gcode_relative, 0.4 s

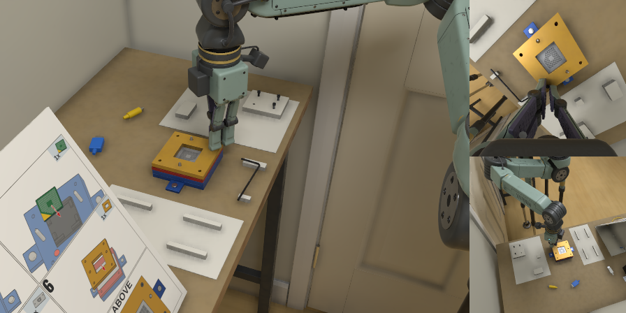R 579 -237 46, 0 0 -100, 62 -79 0, 5. Base. Camera 494 461 594, 6 -76 -64, -99 -10 3

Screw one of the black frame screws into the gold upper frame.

G91 G1 X0.3 Y0.6 Z-0.1 A-0.1 B0.1 C-0.2 S14.8
